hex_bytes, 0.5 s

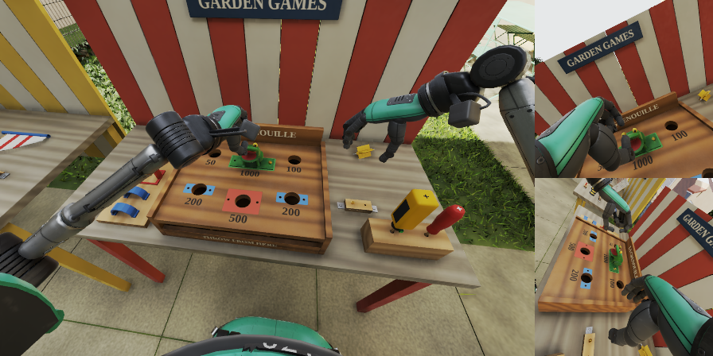R 216 309 347, -2 100 3, -82 -3 57, 64, tips 15 7 124, 21 86 125, 4 86 125, -12 88 122, -27 86 110. L -53 314 391, 30 89 35, -5 38 -92, 10, tips 17 -28 106, 18 -62 107, 6 -44 74, -10 -40 66, -21 -39 59. Base. Head 8 45. Camera 1334, -1 76 65, 100 1 0

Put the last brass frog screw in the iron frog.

8A056579781C81E3A5534800800800800800800800800800800800800800800800C3D823A0A649807C2DEB18007E38068047F97FA80080080080180180C7FD7F27F6800800800800800
